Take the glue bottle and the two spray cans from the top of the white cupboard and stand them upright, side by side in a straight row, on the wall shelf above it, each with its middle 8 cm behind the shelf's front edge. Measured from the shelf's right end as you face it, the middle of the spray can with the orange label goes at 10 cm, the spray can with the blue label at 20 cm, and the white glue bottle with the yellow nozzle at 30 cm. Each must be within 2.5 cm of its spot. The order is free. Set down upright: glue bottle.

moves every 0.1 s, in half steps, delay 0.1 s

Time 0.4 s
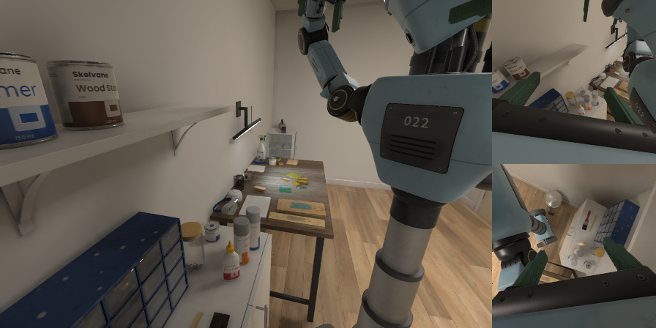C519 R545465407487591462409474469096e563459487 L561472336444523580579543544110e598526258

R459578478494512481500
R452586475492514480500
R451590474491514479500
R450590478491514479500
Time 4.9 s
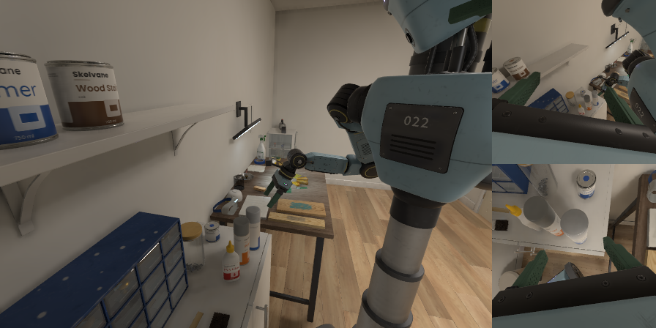C519 R521618459447585497495500600096e625576461 L561472337444523580579543544110e598526258

R458570503500512500500
R450580501500510500500
R448582500500506500500
R457570500
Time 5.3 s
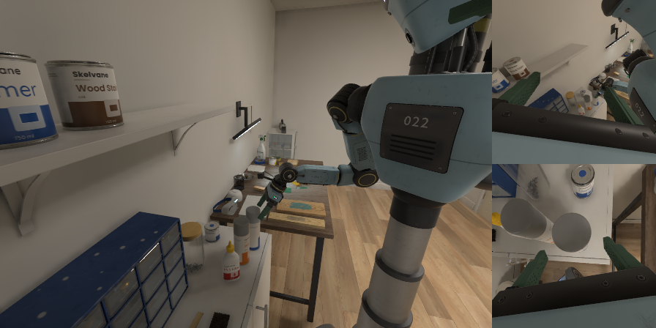C519 R510636460447585501502500600096e614585455 L561472336444523580579543544110e598526258

R466554500500500500494
R475538500
R484526501
R494514499
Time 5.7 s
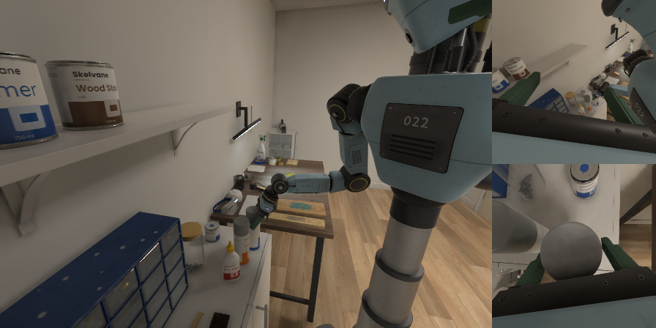C519 R505644460447585501502500600090e608588454 L561472337444523580579543544110e598526258

hold
hold
R500498500500500500460
R500500500500500500460
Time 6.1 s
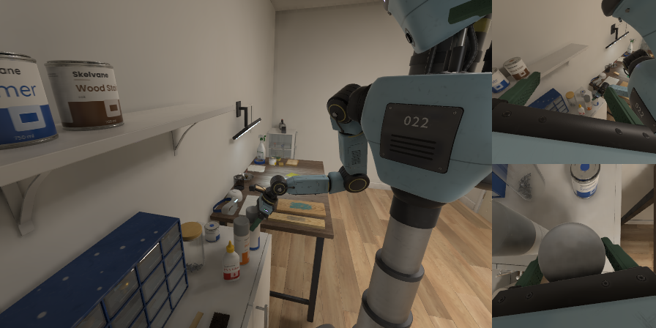C519 R504645460447585501502500600089e607588454 L561472337444523580579543544110e598526258

R499500502500500500460
R500500500498500499460
R500500500500500500490
R500500500500500500490
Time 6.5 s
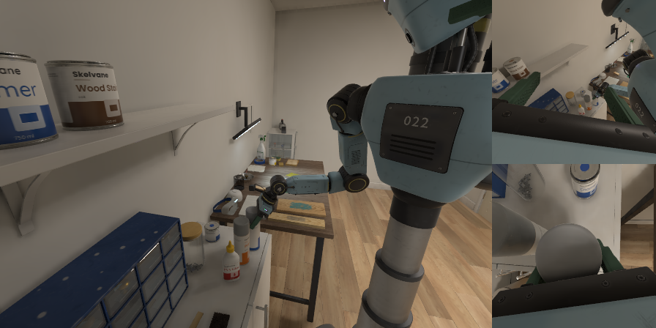C519 R504645460447585501502500600065e607588454 L561472337444523580579543543110e598526258

R500500500500500500490
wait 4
R500488500
R500474500
R497450501
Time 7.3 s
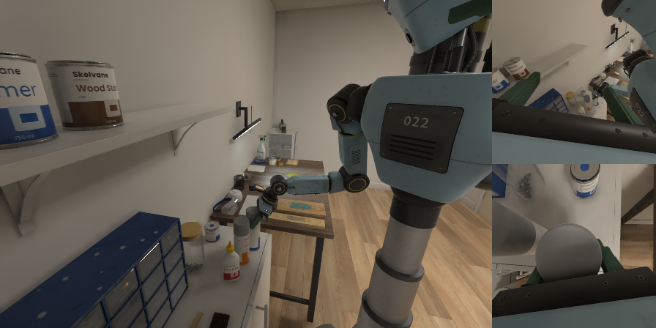C519 R504645460448585501502500600065e607588454 L561472337444523580579543543110e598526258

R499430502
R496410503
R494398503
R490392502499498502500
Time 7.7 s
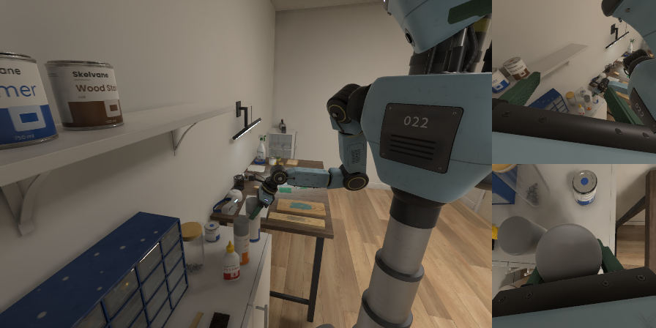C519 R504631460448585501502500600065e607587457 L561472337444523580579543544110e598526258

R487388500499496502500
R486388497501492503500
R484392496502490501500
R481390492500486500500
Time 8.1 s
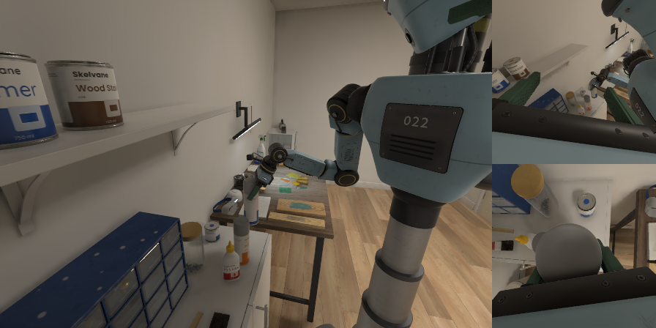C519 R501608460447585499498500600065e601586465 L561472337444523580579543543110e598526258

R482390488499484502500
R481390485501482503500e424462575
R483392482501480503500e427432599
R483390480501480503500e426410606
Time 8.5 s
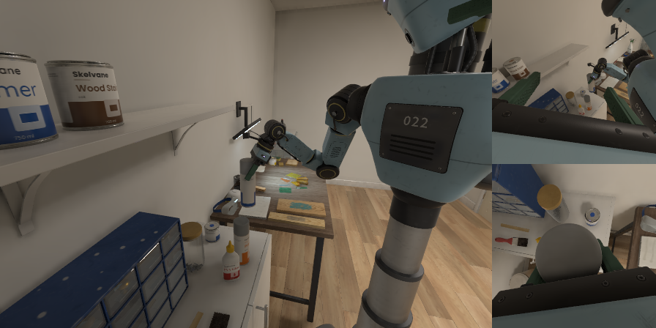C519 R497582457448585492485500599065e582577483 L561472336444522580579543544110e598526258

R484392478501480503500e427398595
R484392475502480501500e427392579
R485390472500482500500e419410550
R487390473499484502500e412432521
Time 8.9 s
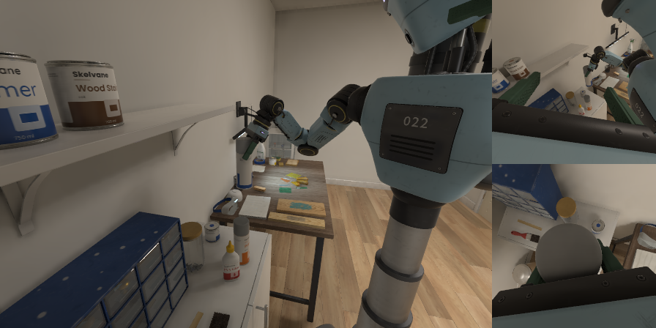C519 R495562452450585485472500596065e570561497 L561472337444523580579543544110e598526258

R486392475499486502500
R488392476499490502500
R489390474501494503500
R491392475
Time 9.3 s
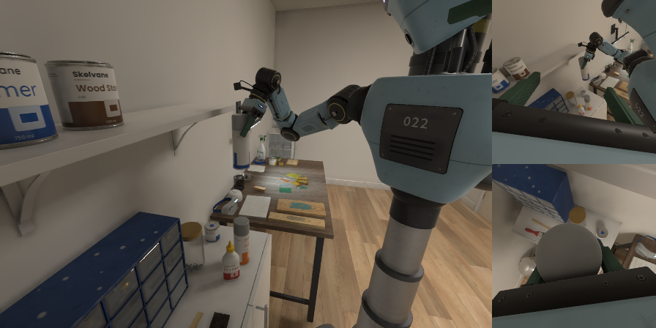C519 R492540446452585480462501593065e551545501 L561472337444523580579543544110e598526258

R492392477
R492392480499502502500
R490390481499506502500
R489390483499508502500
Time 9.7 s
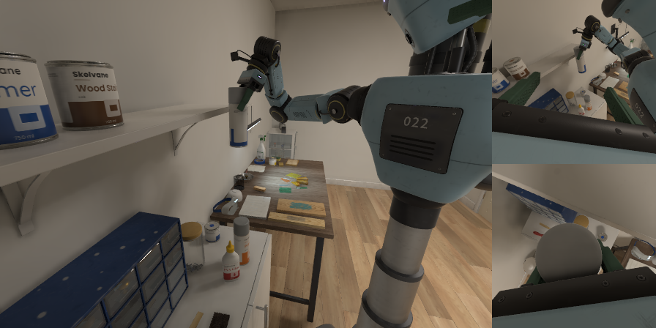C519 R490517441451585480462500593065e540523501 L561472337444523580579543544110e598526258

R488392484499510502500
R486392488500512500500
R479394493500514500500
R469402504501512503500
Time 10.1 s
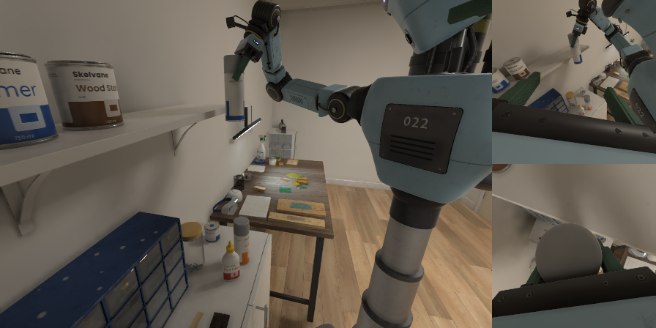C519 R488494438450585483469501595065e536499497 L561472337444522580579543544110e598526258

R456416515501512503500
R439444529499512502500e506448480
R426472542500510500500e509462487
R416498548500508500500e502484492
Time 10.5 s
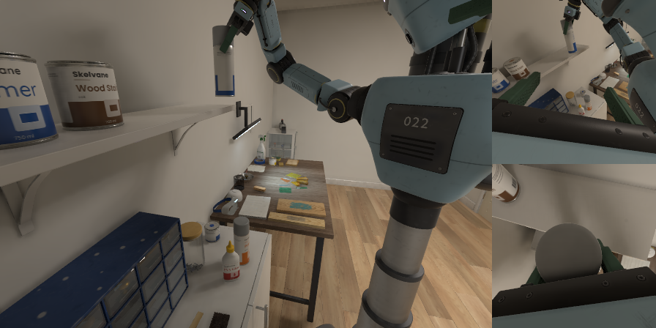C519 R478476440449585488478500598065e536483491 L561472336444522580579543544110e598526258

R412516546499508502500
R420526535500506500500
R437526525
R458518516502502501500
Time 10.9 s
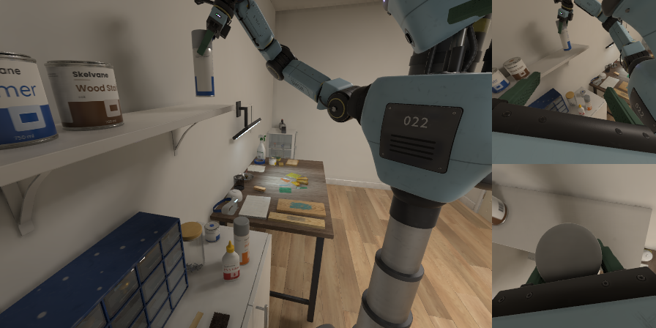C519 R460478450448585491484501599065e535481488 L561472337444523580579543544110e598526258

R472512510
hold
R497500501
hold
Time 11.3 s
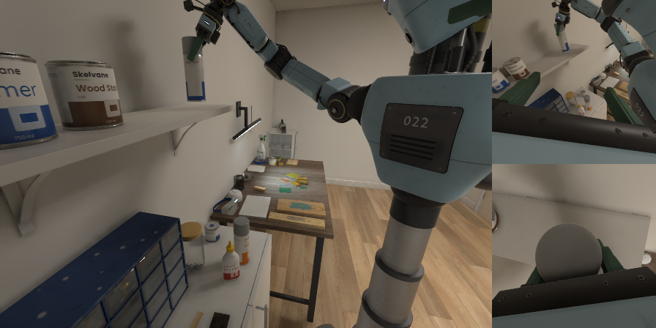C519 R453481452448585492485500599065e533481487 L561472337444523580579543544110e598526258

hold
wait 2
R501500498
R500504496
R500508496
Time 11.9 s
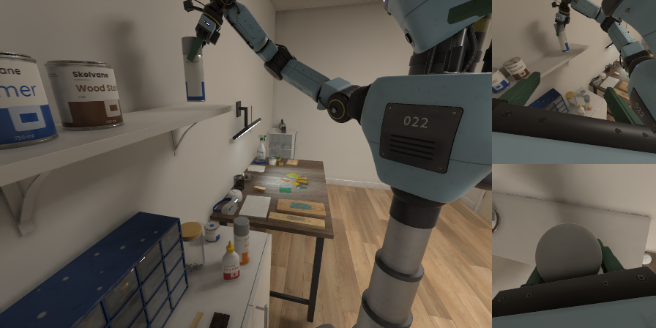C519 R453482452448585492484500599065e533481487 L561472337444523580579543543110e598526258

R500508496
R500508496
R498508495
R500508496
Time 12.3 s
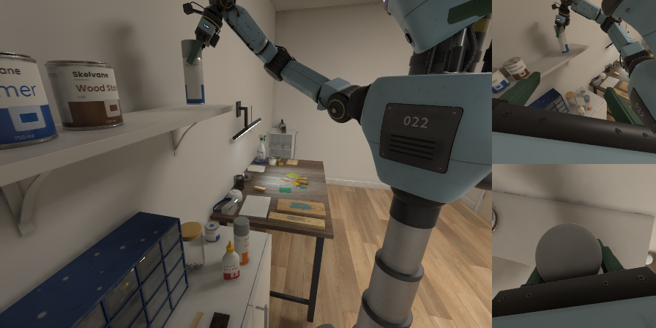C519 R452484451448585492484500599065e533482488 L561472337444523580579543543110e598526258

R500508496
R501508498
R501510498
R503508499
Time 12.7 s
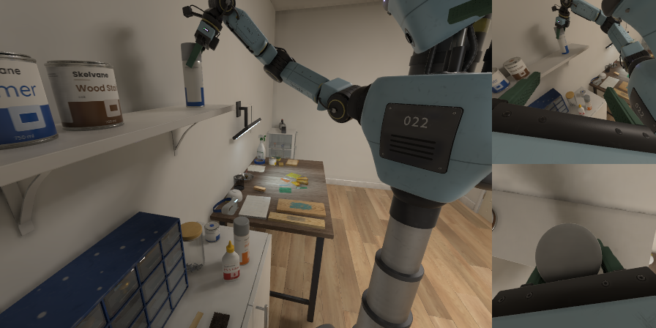C519 R452486451448585492484500599065e533483488 L561472337444523580579543543110e598526258

R502508501
R502508501
R501508498
R500498500
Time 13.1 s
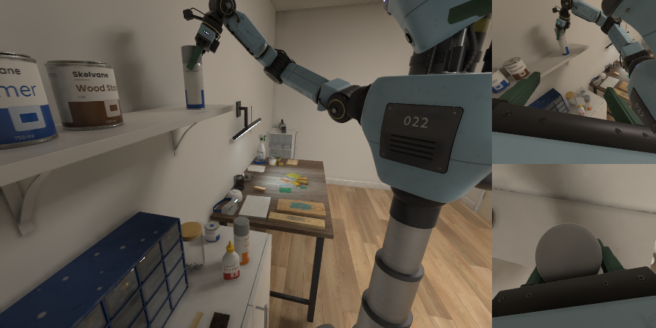C519 R452488451447585492484500599065e533485489 L561472337444523580579543543110e598526258

R500498500
hold
hold
hold
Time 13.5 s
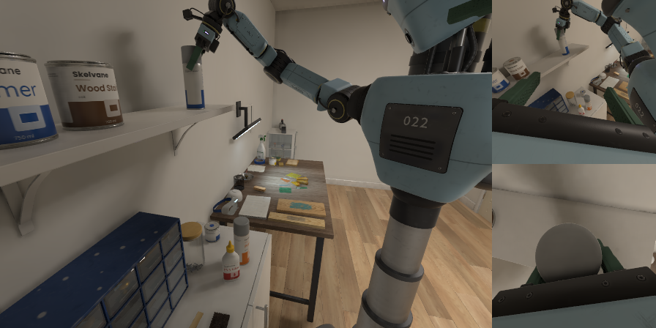C519 R452488451448585492484500599065e533484489 L561472337444523580579543543110e598526258

hold
R500500500500500500516
hold
hold
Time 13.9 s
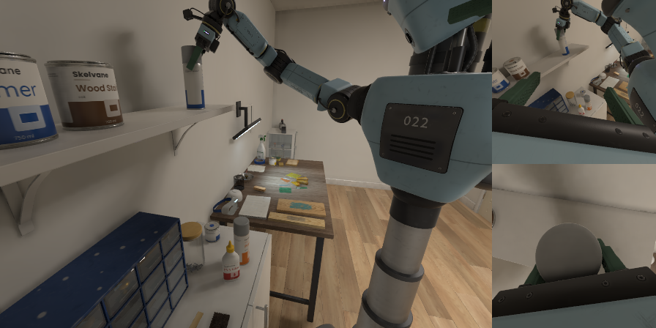C519 R452488451448585492484500599076e533484489 L561472337444523580579543544110e598526258

R500500500
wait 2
R503500499
R515500501
R529500504
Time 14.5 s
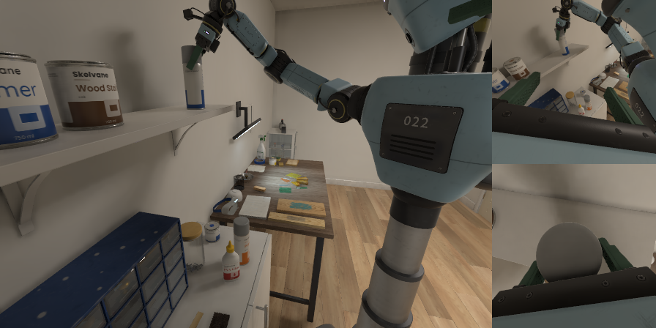C519 R453488451448585492484500599081e533484489 L561472336444523580579543543110e598526258

R546500506
R563504504
R581516500
R591530494
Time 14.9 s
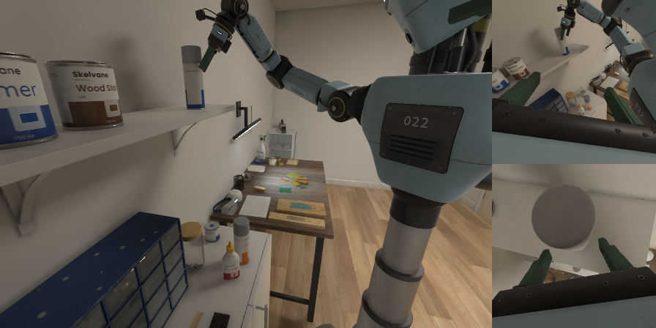C519 R464489452448585492484500599081e535489493 L561472337444523580579543543110e598526258

R585548484
R574566476499498497500
R560582468500496496500
R547590464502494492500
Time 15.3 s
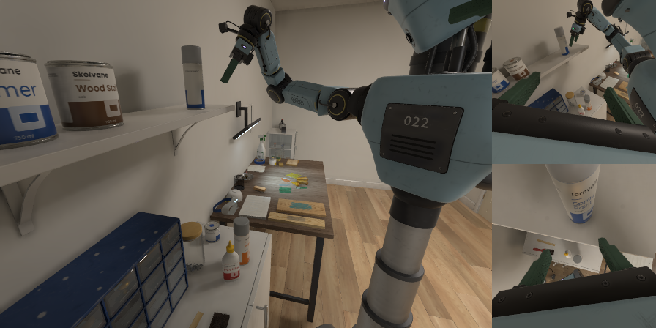C519 R482500448448585491483500599081e537504499 L561472337444523580579543543110e598526258

R537596465501494489500
R533600468501494489515
R526602473501492489500e507566499
R521604477501492489500
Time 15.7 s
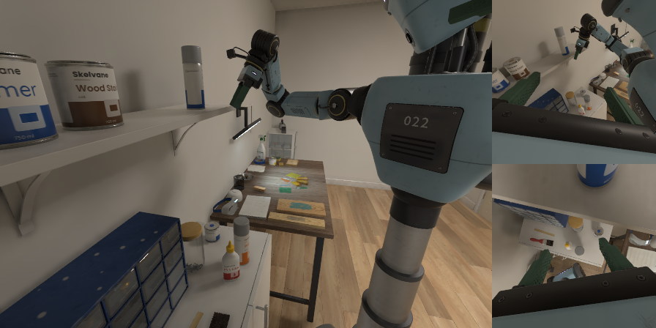C519 R490524440455589490478500598096e537523499 L561472336444523580579543543110e598526258

R517604482502492492500e523566503
R514604487501492494500e532562503
R511606492501492494500e542558506
R508604498502492496500e550554508
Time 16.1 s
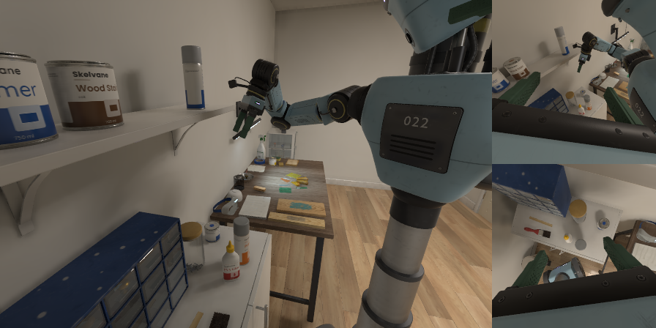C519 R493543437459591489473500596096e541534500 L561472336444523580579543543110e598526258

R506604501500492500500e558558506
R509604505499492502500
R512604507498492504500
R514604507499494506500
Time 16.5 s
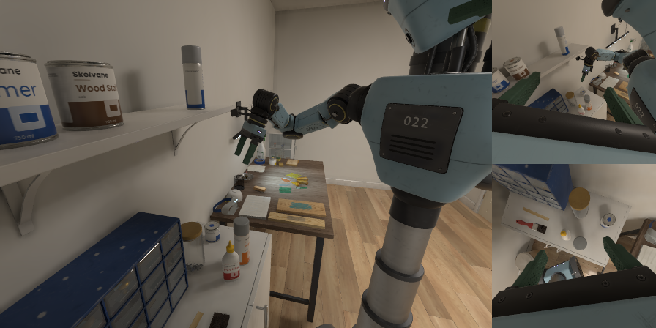C519 R495566438460591486468500595096e554547501 L561472336444523580579543544110e598526258

R517602511499494506500
R522600514496492507500
R525600513495494509500e607548478
R527600512497494510500e603538473
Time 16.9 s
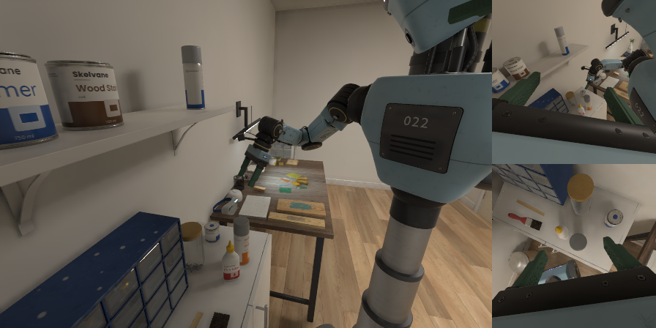C519 R500591441456588481462501593096e579562498 L561472337444523580579543543110e598526258

R526600511498494508500e590524475
R520600509496496507500e571516477
R513596505497496505500
R508586502
